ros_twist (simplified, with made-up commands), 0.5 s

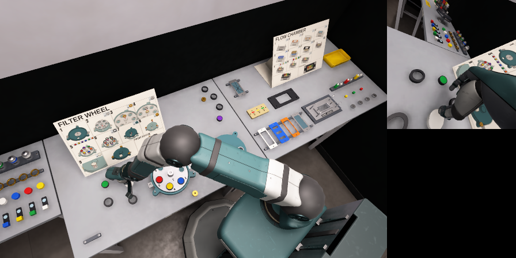R 552 327 902, 0 0 -100, 85 53 -1, 28, tips 15 17 124, 15 77 126, 6 43 74. Base. Camera 178 338 1943, 31 -37 -88, -65 -75 9

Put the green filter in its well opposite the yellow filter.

twist: {linear: {x: 0.071, y: 0.098, z: -0.021}, angular: {x: 0.00, y: 0.00, z: 0.07}}
gripper: {position: 0.029}
thumb: {thumb_x: 0.000, thumb_y: 0.000, thumb_z: 0.000}
index: {index_x: 0.000, index_y: 0.000, index_z: 0.000}
middle: {middle_x: 0.000, middle_y: 0.000, middle_z: 0.000}
cmd_vel: {linear: {x: 0.000, y: 0.000}, angular: {z: 0.000}}
